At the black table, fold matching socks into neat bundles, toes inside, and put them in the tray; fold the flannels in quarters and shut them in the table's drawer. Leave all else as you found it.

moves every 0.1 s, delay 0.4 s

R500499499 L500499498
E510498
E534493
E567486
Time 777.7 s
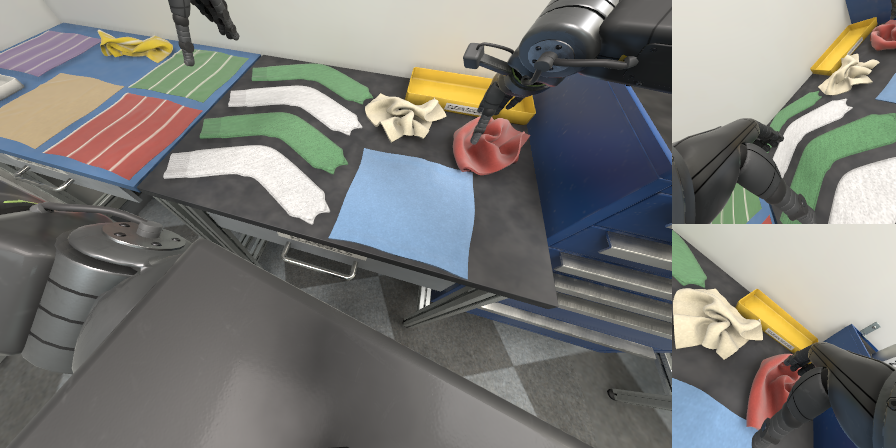C560 R568567344500600500545500589081t513490603i518589604m503590605r489590602l476588586e601515261 L450542357500600500455500411081t513510603i518411604m503410605r489410602l476412586e389518285 E527560

E601479
E624474
E633472
R500500498 E624474
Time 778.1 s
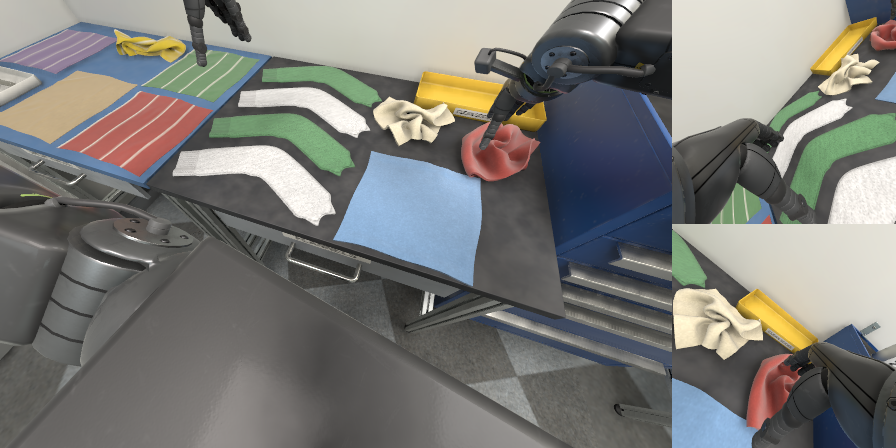C559 R579567336500600500554500584081t513490603i518589604m503590605r489590602l476588586e603515250 L463542361500600500446500416081t513510603i518411604m503410605r489410602l476412586e395518296 E533559

L500499499 E598479
E562487
hold
hold
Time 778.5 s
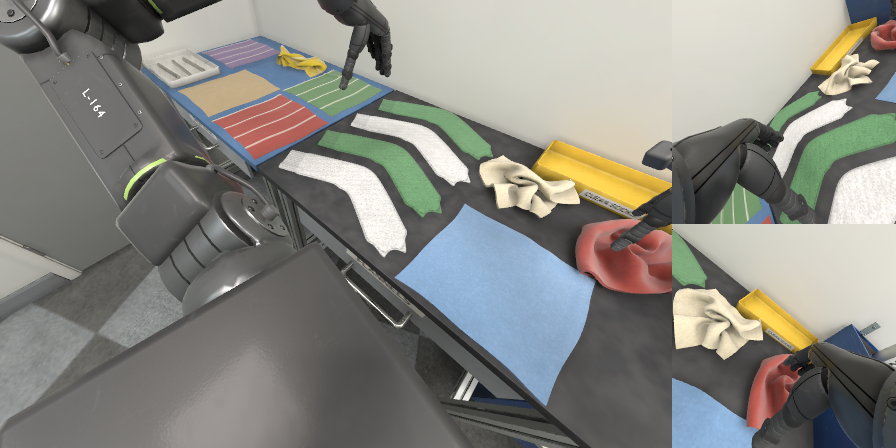C552 R622569276500600500591500541081t513490603i518589604m503590605r489590602l476588586e596517190 L538544359500600500409500459081t513510603i518411604m503410605r489410602l476412586e445520341 E566552

hold
hold
hold
hold
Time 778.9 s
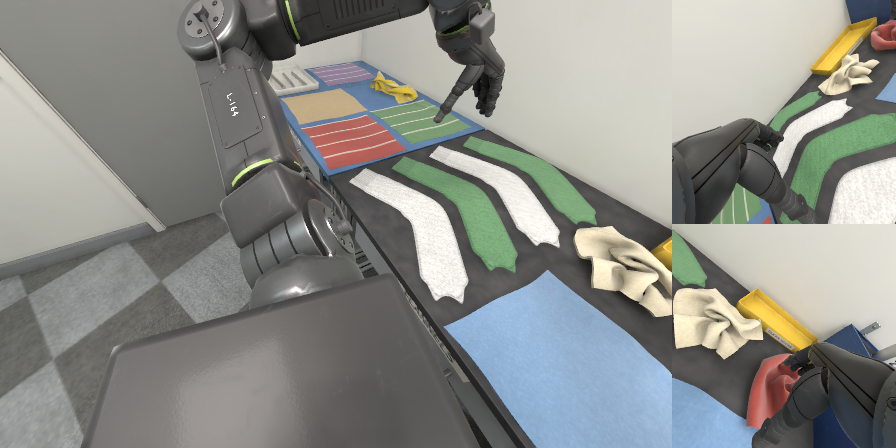C550 R627570256500600500596500527081t513490603i518589604m503590605r489590602l476588586e588518175 L558545352500600500404500473081t513510603i518411604m503410605r489410602l476412586e463521348 E575550

hold
B500506502
B499516506
R499499501 B498528511
B497538515
B497547518
B496555521
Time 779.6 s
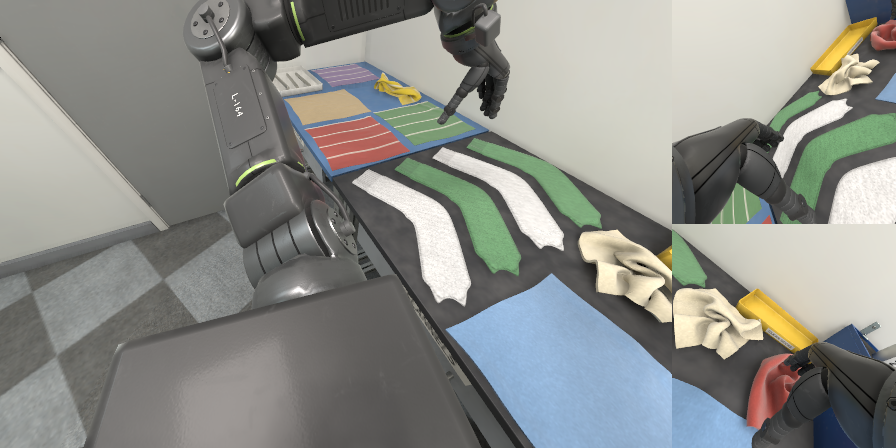C550 R627570256500600500596500526081t513490603i518589604m503590605r489590602l476588586e587518176 L558544352500600500404500474081t513510603i518411604m503410605r489410602l476412586e463521350 E575550

L499500500 B496561524
B495564525
B495565525
B495564525
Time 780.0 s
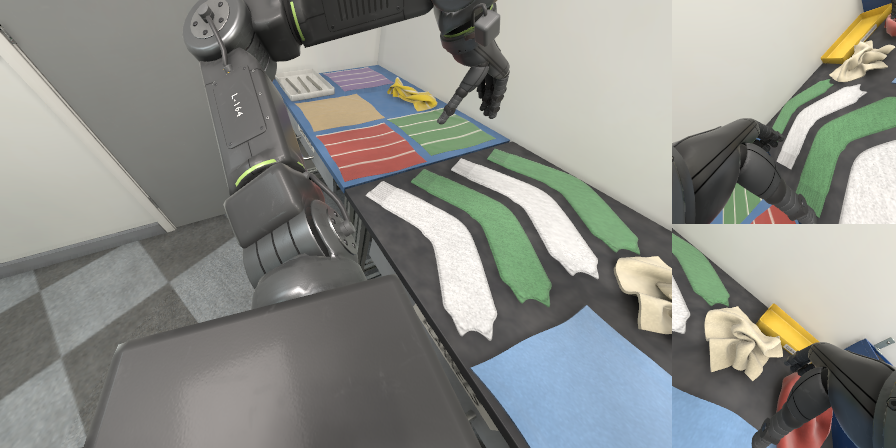C550 R627570256500600500596500526081t513490603i518589604m503590605r489590602l476588586e587518179 L558545351500600500404500474081t513510603i518411604m503410605r489410602l476412586e461521351 E575550

B495561524
B496555521
B497548518
B498538515
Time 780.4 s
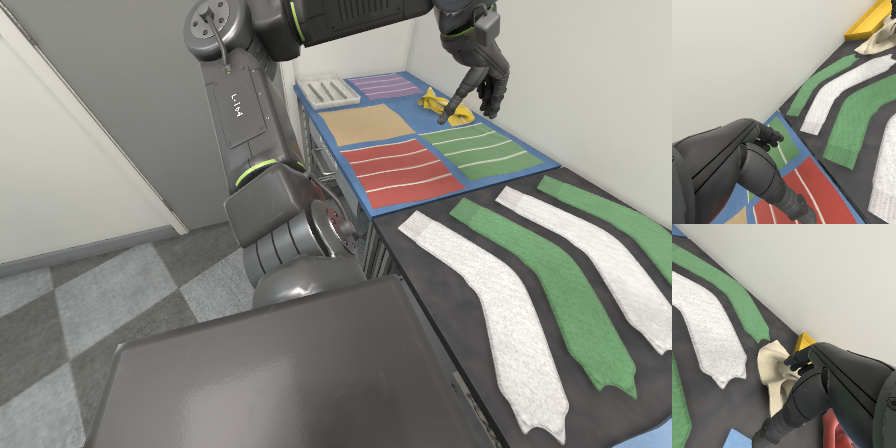C550 R627570255500600500596500526081t513490603i518589604m503590605r489590602l476588586e587518179 L558545351500600500404500474081t513510603i518411604m503410605r489410602l476412586e461521351 E575550

B498527511
B499515506
hold
hold
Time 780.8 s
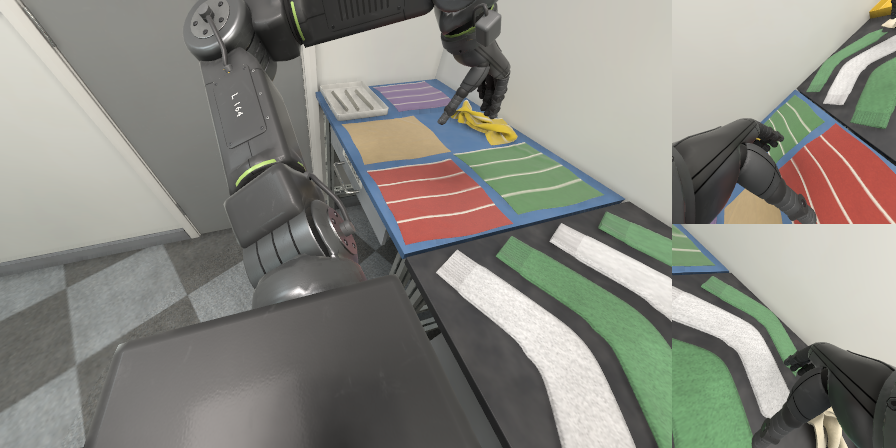C550 R627570255500600499596500526081t513490603i518589604m503590605r489590602l476588586e588518174 L558545351500600499404500474081t513510603i518411604m503410605r489410602l476412586e464521347 E575550

hold
hold
hold
hold
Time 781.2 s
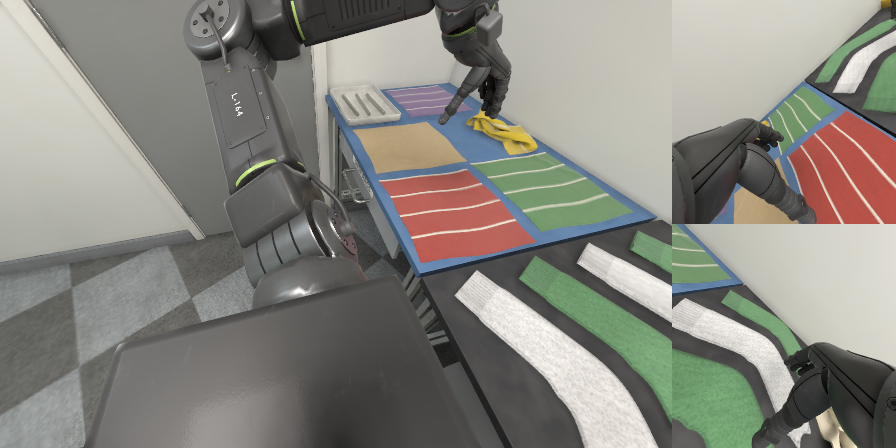C550 R627570255500600500596500526081t513490603i518589604m503590605r489590602l476588586e588518174 L558545351500600500404500474081t513510603i518411604m503410605r489410602l476412586e463520348 E575550

hold
hold
E494500
E476500
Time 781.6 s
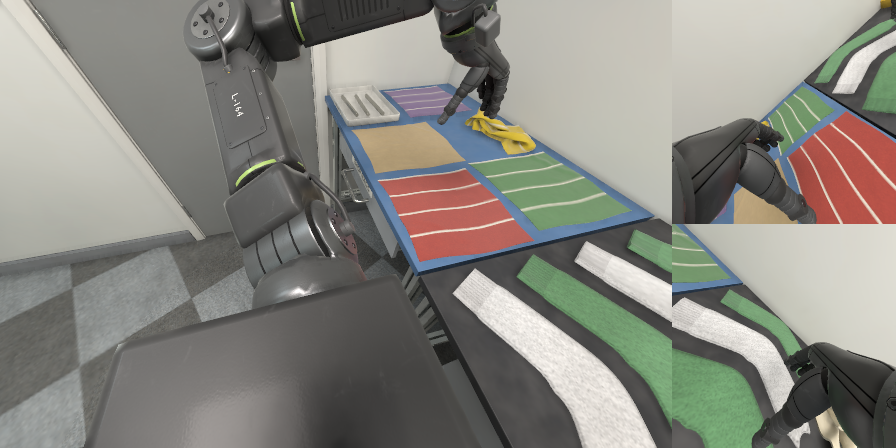C550 R627570255500600500596500526081t513490603i518589604m503590605r489590602l476588586e588518175 L558545351500600500404500474081t513510603i518411604m503410605r489410602l476412586e463521348 E575550

E447500
E413500
E381500
E357500
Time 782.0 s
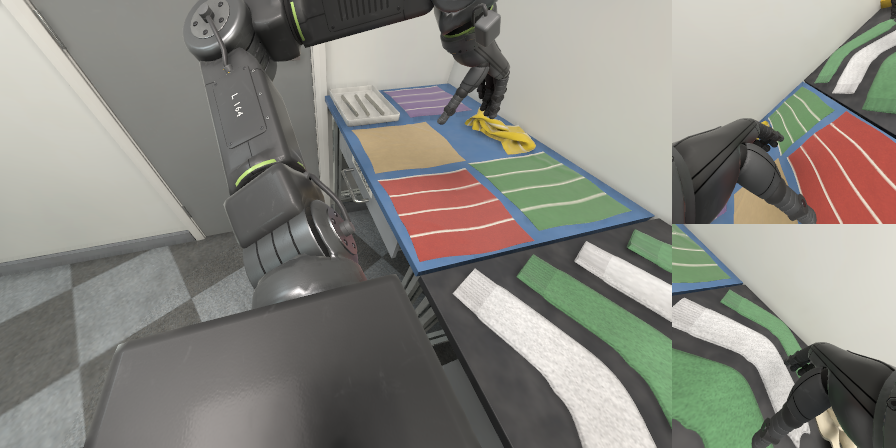C550 R627570257500600500596500527081t513490603i518589604m503590605r489590602l476588586e588518176 L557545352500600500404500473081t513510603i518411604m503410605r489410602l476412586e462521348 E574550

E343500
E341500
E350500
E369500
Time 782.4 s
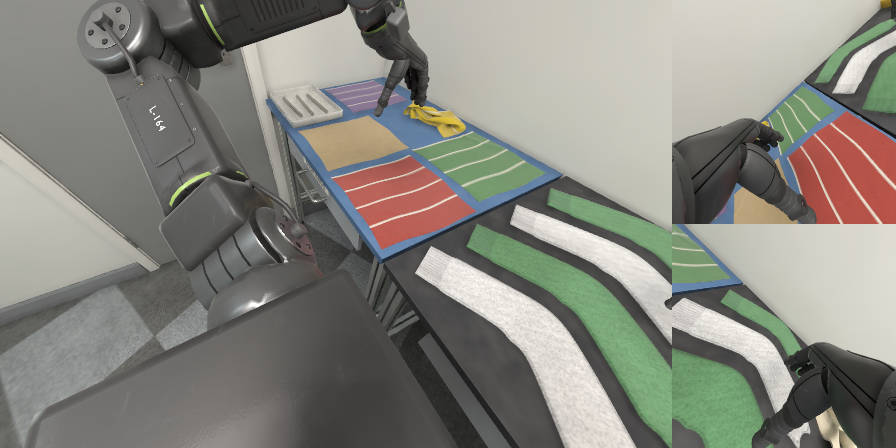C550 R610570299500600500581500559081t513490603i518589604m503590605r489590602l476588586e602518210 L512545364500600500419500441081t513510603i518411604m503410605r489410602l476412586e424521327 E554550

E398500
E433500
hold
hold
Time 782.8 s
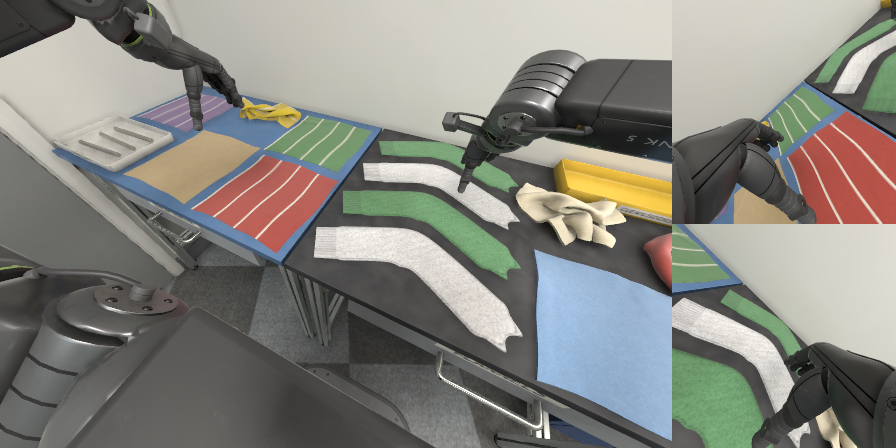C550 R539570354500600500523500597081t513490603i518589604m503590605r489590602l476588586e592518281 L422545339500600500477500403081t513510603i518411604m503410605r489410602l476412586e380521254 E513550

hold
hold
hold
hold
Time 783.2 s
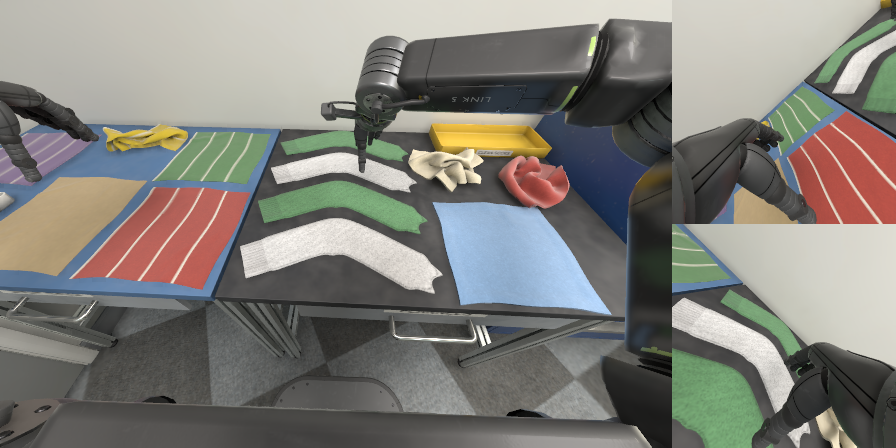C550 R510570360500600500500500600081t513490603i518589604m503590605r489590602l476588586e578518301 L400545319500600500500500400081t513510603i518411604m503410605r489410602l476412586e378521226 E500550

hold
L500500499
L498501500501498498500
L495505503502496494500e494514502
L492509507504493490500e490525504
L490514512505491486500e487536509
L492519518505490483500e486543515
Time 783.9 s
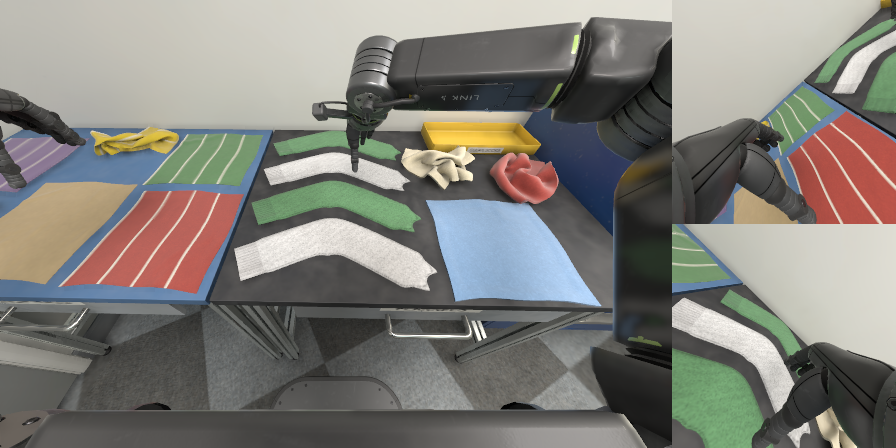C550 R510570360500600500499500600081t513490603i518589604m503590605r489590602l476588586e577518301 L399545318501600500501500400081t513510603i518411604m503410605r489410602l476412586e378521225 E500550

L499524526505490481500e486551524
L510528535503492479500e488553535
L524530545502494478500
Re499500500 L541531553498498479500e500546562
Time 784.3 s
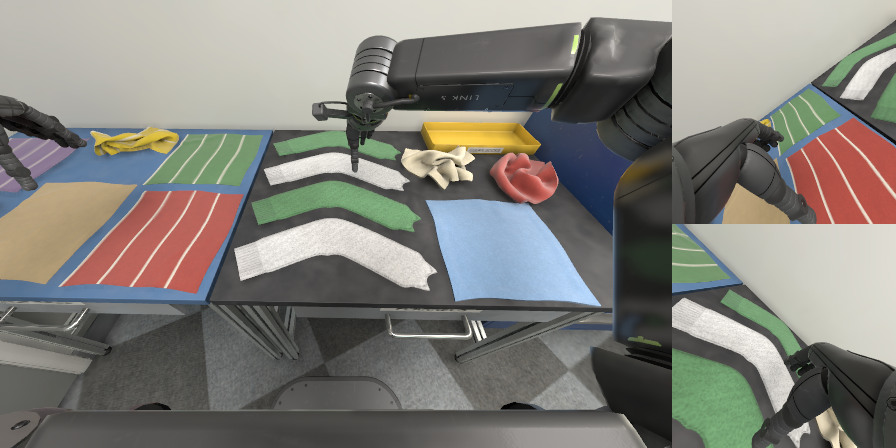C550 R510570360500600500499500600081t513490603i518589604m503590605r489590602l476588586e577518301 L396549322514599505510504401081t513510603i518411604m503410605r489410602l476412586e374531227 E500550

L557530558495502482500e508537574
Re499498500 L573525560493506487500e517521582
Re499499500 L584520558491509494500e526503585
Re499501500 L587513552491509501500e534486582
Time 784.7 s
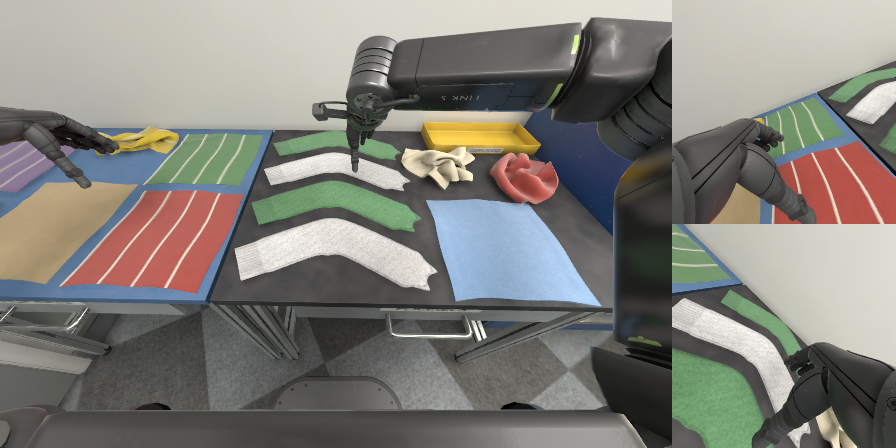C550 R510570360500600500499500600081t513490603i518589604m503590605r489590602l476588586e578518301 L402559335538592509519502402081t513510603i518411604m503410605r489410602l476412586e372548241 E500550

L585505545493508509500e540470575
L576497538495506515500e546456567
L563491532498503520500e548447554
L548485528501500523500e548441540
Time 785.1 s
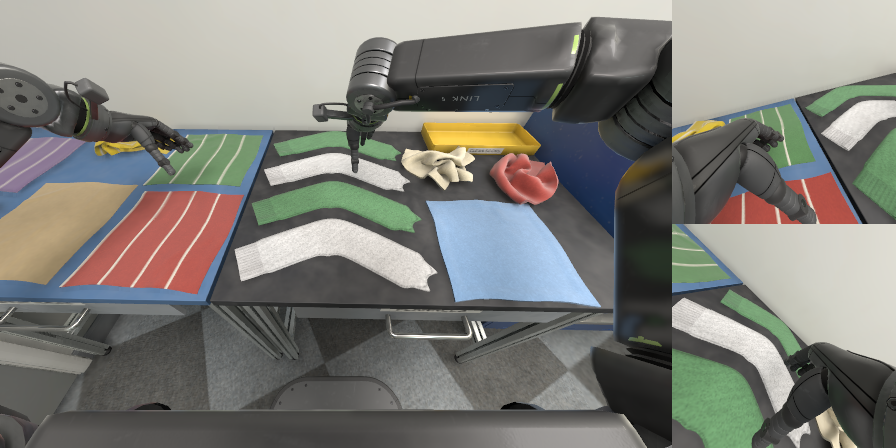C550 R510570360500600500499500600081t513490603i518589604m503590605r489590602l476588586e578517301 L430567356547588495509489401081t513510603i518411604m503410605r489410602l476412586e378552267 E500550

L533480524504498524500e547442529
L520476520506496524500e543446518
L510474516507494521500e537453510
L503476513507494518500e531462505
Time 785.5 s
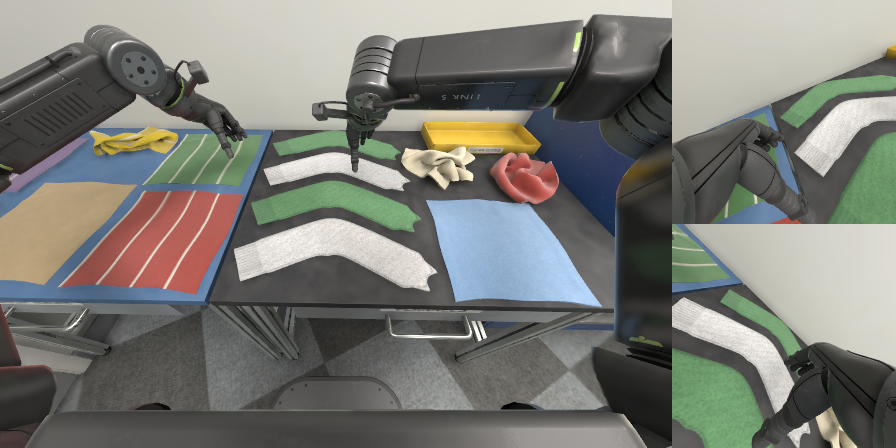C550 R510570360500600500499500600081t513490603i518589604m503590605r489590602l476588586e577517301 L448565366531595489507487401081t513510603i518411604m503410605r489410602l476412586e393536287 E500550

L500480509506495513500e523472502
L499487505504497508500e515484501
hold
hold
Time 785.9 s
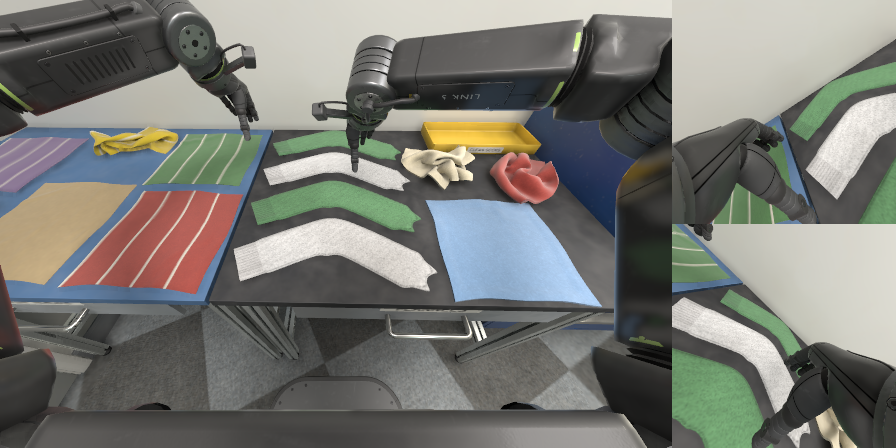C550 R510570360500600500499500600081t513490603i518589604m503590605r489590602l476588586e577517301 L453558372507600496514495401081t513510603i518411604m503410605r489410602l476412586e405520291 E500550

hold
hold
hold
hold
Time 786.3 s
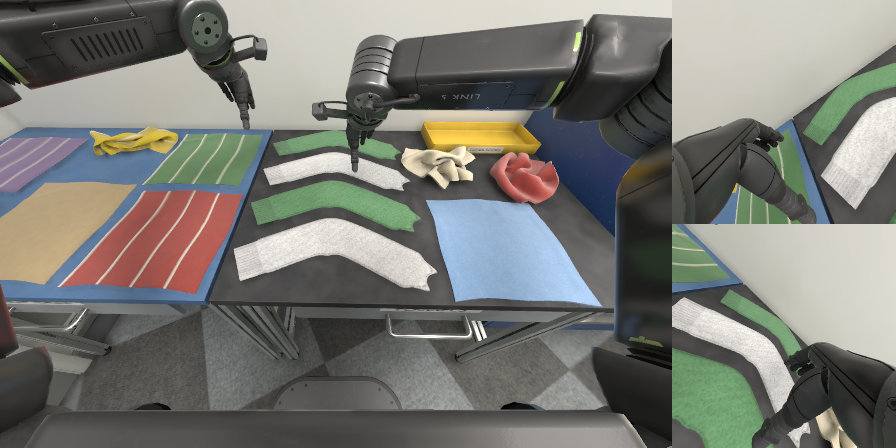C550 R510570360500600500499500600081t513490603i518589604m503590605r489590602l476588586e577517301 L452555374500600500517500401081t513510603i518411604m503410605r489410602l476412586e408516291 E500550

L501499498
hold
hold
L500499498
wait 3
R503502505500501500500t500504501i500496501m500496500r500496500l500497502 L502503503t500496501i500504501m500504500r500505500l500503502
R507504511500502500500t500510501i500490501m500490500r500490500l500493504 L503508508t500490501i500510501m500510500r500510500l500507504
R511508518t500511501i500487501m500488500r500488500l500491504 L504513513t500489501i500513501m500512500r500512500l500509504
R513510521500503500500t500512500i500488500m500488500r500488500l501490504 L505517516t500487500i500512500m500512500r500512500l501510504
R515511524500504500500t500511500i500489500m500488500r500488500l501491503 L505519518t500489500i500511500m500512500r500512500l501509503
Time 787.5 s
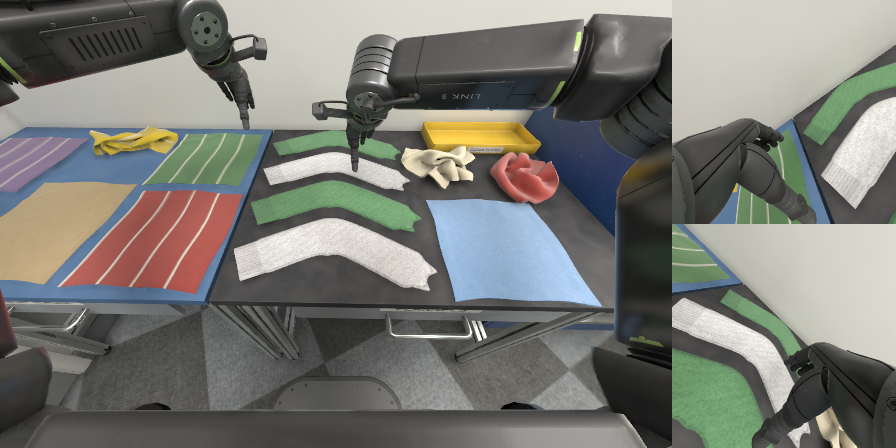C550 R510570360500600500500500600081t513490604i518588605m503589605r489589602l476587586e577517301 L452555374500600500517500401081t513510604i518412605m503411605r490411602l476413586e408516291 E500550

R516511526501504500500t500511500i500490500m500488500r500489500l500491501 L506520519t500489500i500510500m500512500r500511500l500509501
R517512529501504500500t500511500i500495500m500497500r500494500 L506522521t500489500i500506500m500504500r500506500
R518513531501504500500t500501500i500499500m500499500r500499500l500499500 L507523522t500498500i500501500m500501500r500501500l500501500
R519514532500505500500t500503500i500497500m500498500r500498500l500498500 L507525523t500497500i500503500m500502500r500502500l500502500
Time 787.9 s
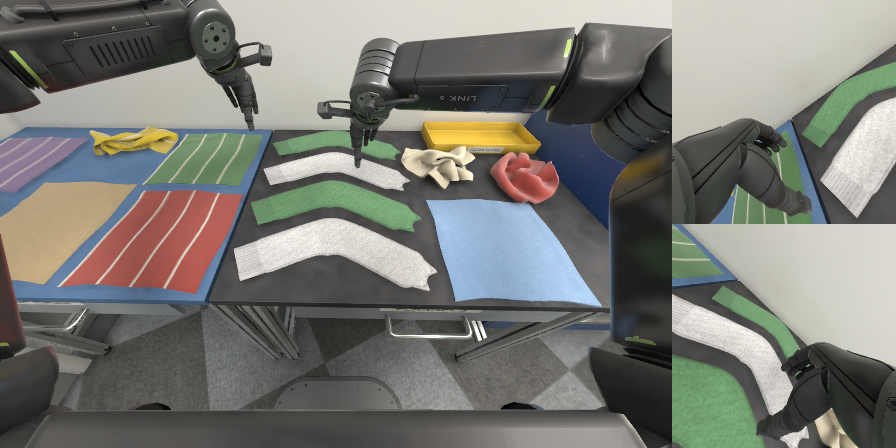C550 R513572366500600499502501600059t513503605i518574606m503576605r490576602l477577591e577520302 L453559378500600499517499401059t513497605i518426606m503424605r490424602l477423591e411518295 E500550

R519514533501505500500t501517497i500489498m500493499 L507526524t501484497i500511498m500507499
R519514534501505500500t500501500i500499500m500498500l500498500 L507526524t500499500i500501500m500502500l500502500e524517517
R520514534501505500500m500499500 L506526525t500503500
R519514534501505500500 L506525524
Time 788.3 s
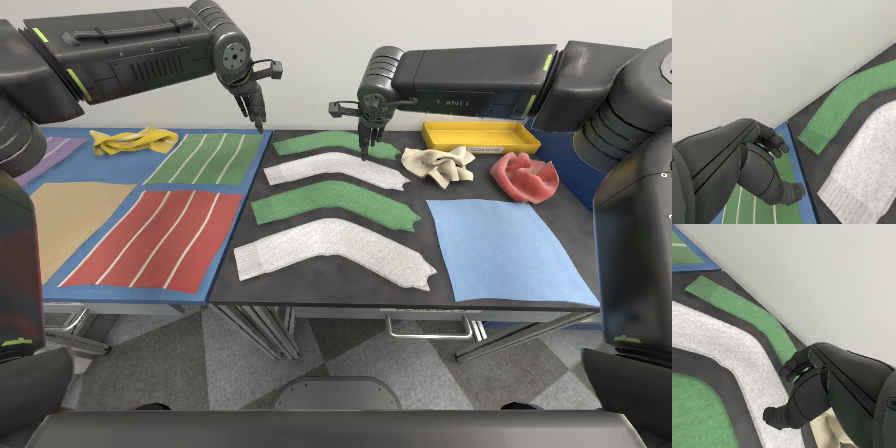C550 R519577377500600499507501600044t513512605i518567606m503569605r490568602l477570592e575525304 L455567386500600499517499401043t513488605i518433606m503432605r490432602l477429592e417523300 E500550

R519514532501505500500 L506525524
R518513531501504500500 L506524522
R517512529501504500500 L506523521
R516511527501504500500m500501500 L506521519
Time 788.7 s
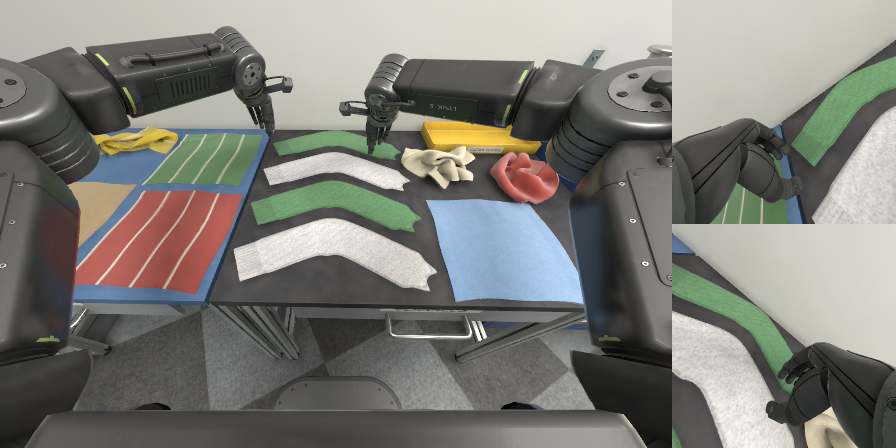C550 R525582388500600499513501599039t513514605i518565606m503565605r490566602l477568592e572530307 L457576395500600499517499401039t513486604i518435606m503434605r490434602l477431592e424529305 E500550

R515510525501504500500 L506519518
R513509522501504500500 L505517516
R511508519 L504514513
R507506512 L503509508
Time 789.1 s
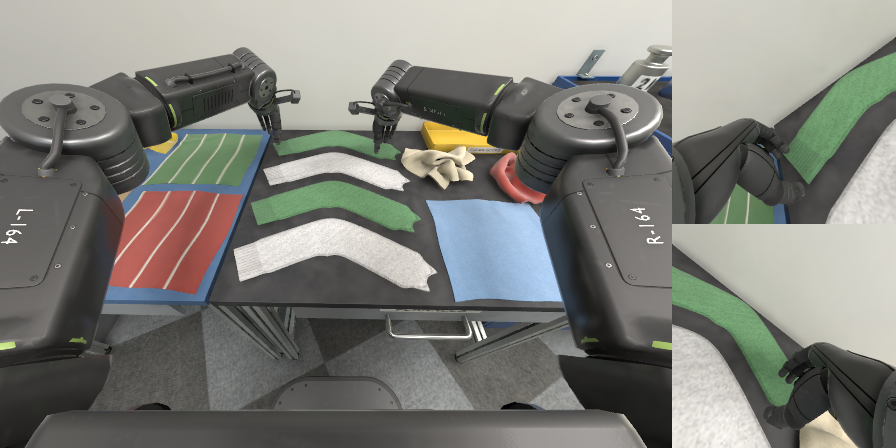C550 R531587398500600499518501598040t513513605i518566606m503565605r490566602l477568592e566536310 L459584402500600499517499401040t513487604i518434606m503434605r490434602l477431592e433537309 E500550

hold
hold
L500499498
hold
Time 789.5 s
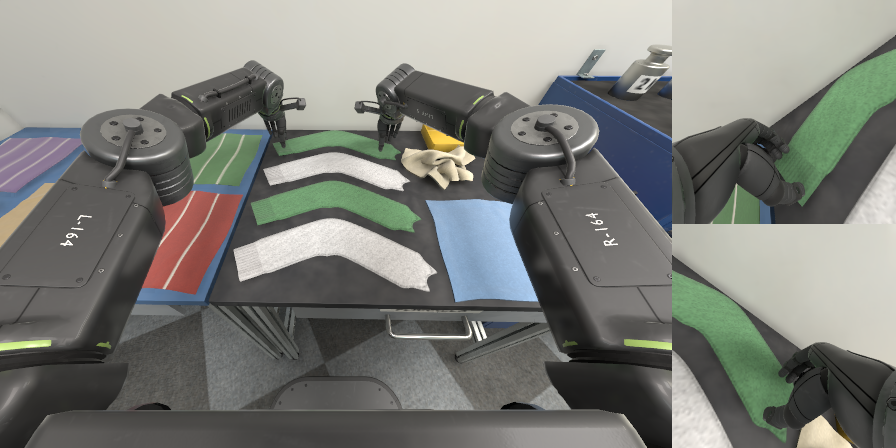C550 R534590405499600499521501598041t513513605i518566606m503566605r490566602l477568592e558542312 L460589407501600499517499401040t513487604i518434606m503434605r490434602l477431592e443543311 E500550

hold
hold
hold
hold
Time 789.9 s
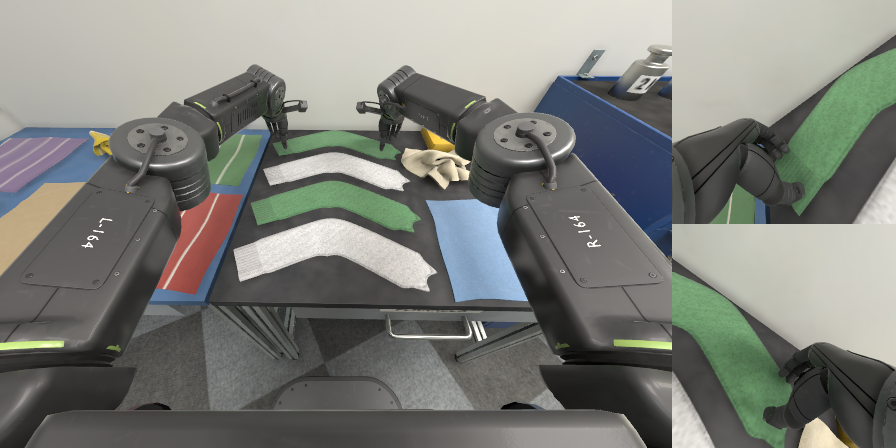C550 R535590406500600500521500598041t513513605i518566606m503566605r490566602l477568592e558543312 L461590408500600500517500401040t513487604i518434606m503434605r490434602l477431592e445544312 E500550

R500498496 L499499496
R500498495 L499499495
hold
hold
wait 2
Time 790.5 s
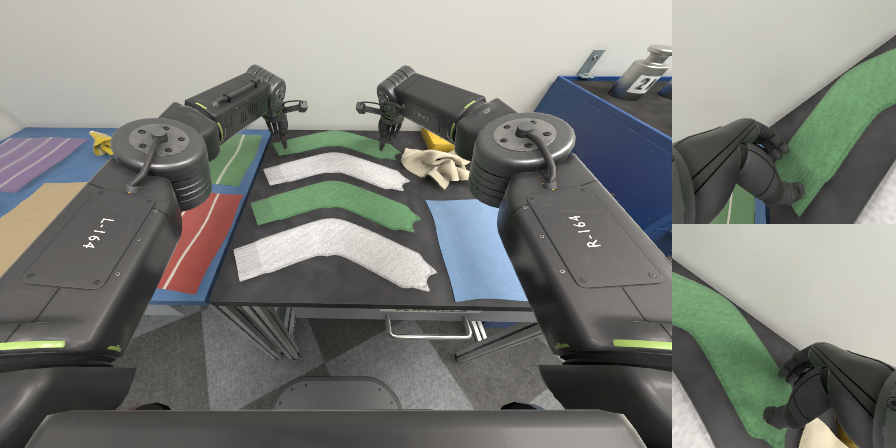C550 R534590406500600500521500598041t513513605i518566606m503566605r490566602l477568592e558542312 L461590408500600500517500401040t513487604i518434606m503434605r490434602l477431592e444544311 E500550

R500501498 L500501498
R500503498 L500503498
R500506499 L500506498
R501507499 L499507499
R500508499 L499508499
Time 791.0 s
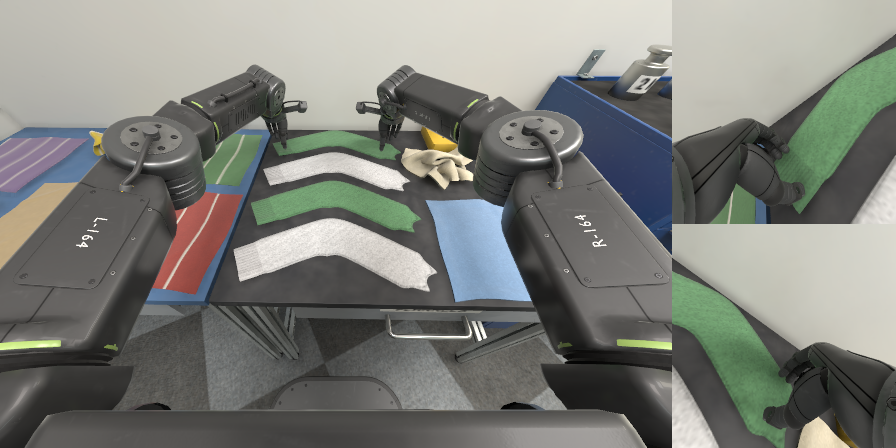C550 R534590405500600500521500598041t513513605i518566606m503566605r490566602l477568592e559542312 L460590408500600500517500401040t513487604i518434606m503434605r490434602l477431592e443544311 E500550

R500508498 L500508499
R500508498 L500508498
R500507498 L500506498
hold
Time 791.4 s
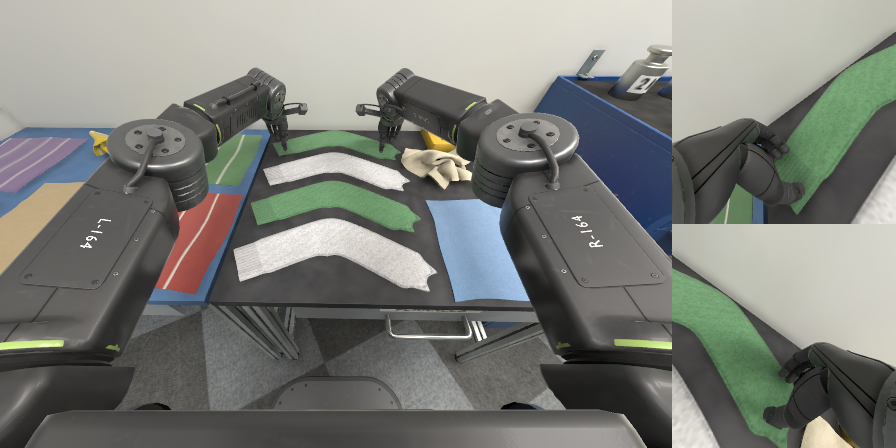C550 R535592406500600500521500598041t513513605i518566606m503566605r490566602l477568592e559543312 L460592408500600500517500401040t513487604i518434606m503434605r490434602l477431592e444545312 E500550

L500501497
hold
hold
Rm500499500
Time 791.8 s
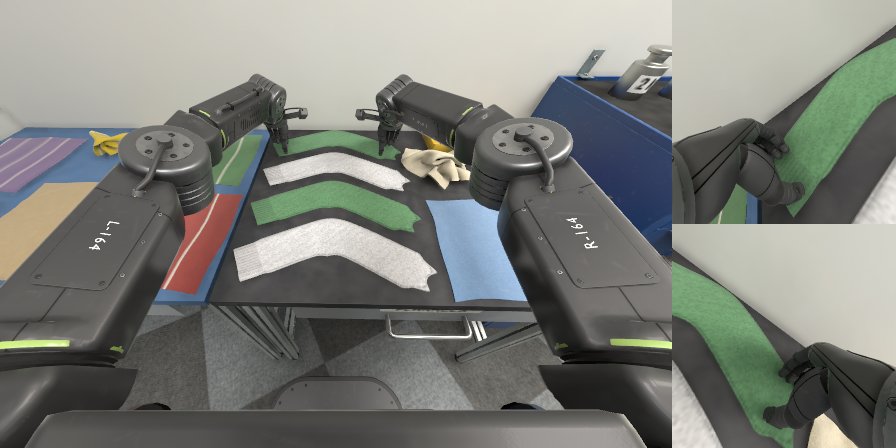C550 R534594406500600500521500598041t513513605i518566606m503566605r490566602l477568592e558545312 L460594408500600500517500401040t513487604i518434606m503434605r490434602l477431592e445547312 E500550

Lm500501500
R500501498t500505500i500494500m500495500r500495500l500495500 L500501498t500495500i500505500m500505500r500505500l500505500
R500502498 L500502498
Rt500505500m500495500r500495500l500495500 Li500506500m500505500r500505500l500505500
Rt500505500i500494500m500495500r500495500l500495500 Lt500496500i500506500m500505500r500505500l500505500
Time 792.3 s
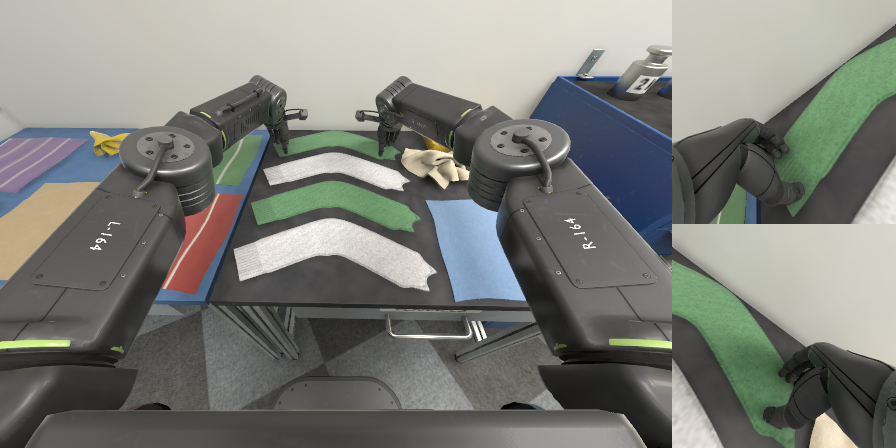C550 R534594406500600500521500598040t513513605i518566606m503566605r490566602l477568592e558545312 L460594409500600500517500401040t513487604i518434606m503434605r490434602l477432592e445547312 E500550

Rt500505500i500494500m500495500r500495500l500495500 Lt500496500i500506500m500505500r500505500l500505500
Rt500505500i500494500m500495500r500495500l500495500 Li500506500m500505500r500505500l500505500
Rt500505500i500494500m500495500r500494500l500495500 Lt500496500i500506500m500505500r500505500l500505500
Rt500505500i500494500m500495500r500495500l500495500 Lt500496500i500506500m500504500r500505500l500505500
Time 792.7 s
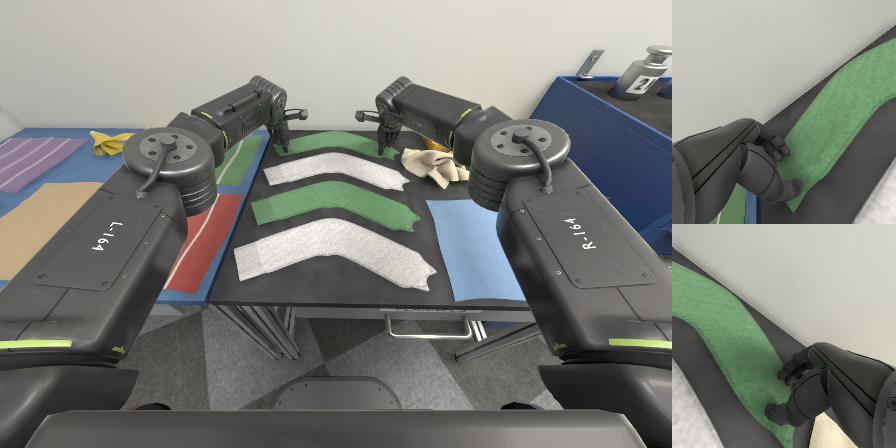C550 R534594406500600500521500598030t513517605i518560606m503560605r490560602l477562592e558545313 L460594409500600500517500401030t513482604i518440606m503440605r490440602l477438592e445547312 E500550

Rt500505499i500494499m500495500r500494500l500495500 Lt500496500i500506500m500504500r500505500l500505500
Rt500506499i500493499m500495500r500494500l500495500 Lt500496500i500506500m500504500r500505500l500505500
Rt500505500i500494500m500495500r500494500l500495500 L500503497t500495500i500506500m500504500r500505500l500505500
Rm500496500r500494500l500495500 Lt500495500i500507499m500504500r500505500l500505500
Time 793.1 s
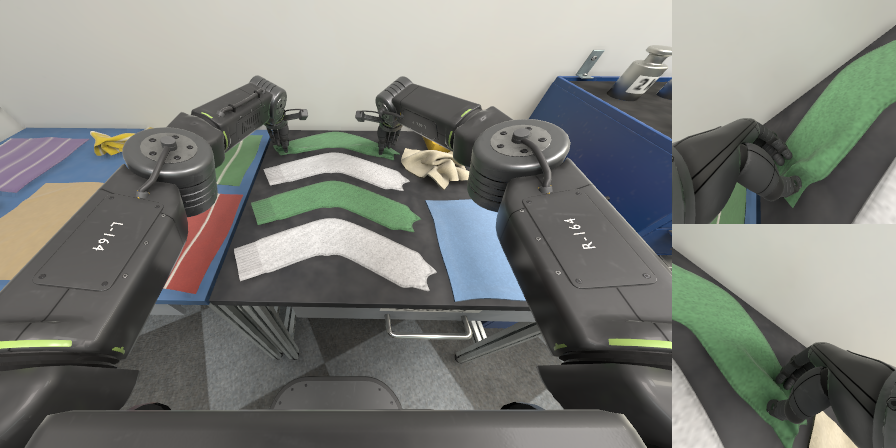C550 R534594406500600500521500598017t512523605i518552606m503553605r490553602l476555592e558545313 L460594409500600500517500401018t513477605i518447606m503446605r490447602l477445592e446548312 E500550

Rt500504500i500495500m500496500r500494500l501494500 Lt500495500i500507499m500504500r500505500l500505500
Rt500505500i500494499m500495500r500494500l501494500 Lt500495500i500506499m500504500r500506500l500505500
Rt500506500i500494499r500494500l500494500 Lt500494500m500504501r500506500l500505500
Rt500506500i500495499m500495500l500494500 Lt500494499i500504499m500504500r500506500l501506500
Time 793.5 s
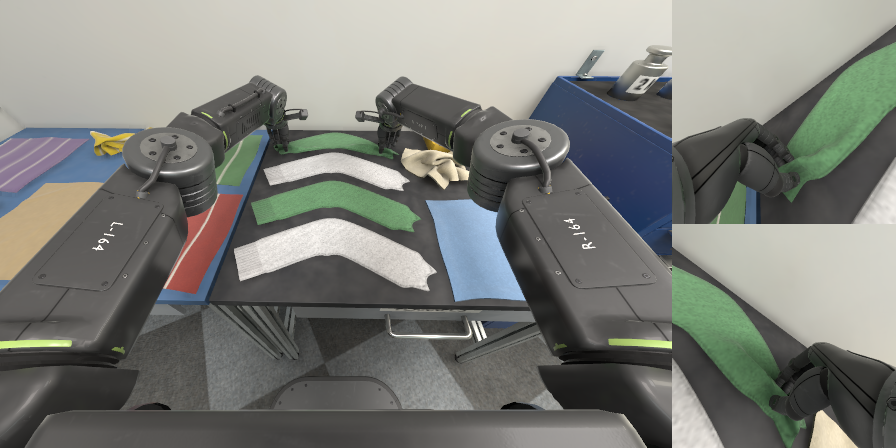C550 R534594406500600500521500598006t512528605i518546606m503547605r490545603l476549592e558545313 L460595409500600500517500401007t513473605i518455605m504451605r490453602l476451592e445547312 E500550

Rt500507499i500495498m500495500 Lt499497499i500505499m500505500l501506500
Rt500503499m500495500 L499503499m500506500
Rt502517494i499492497m500496498
Rt504532485i497485493m501493495 Lt500491498m500501499
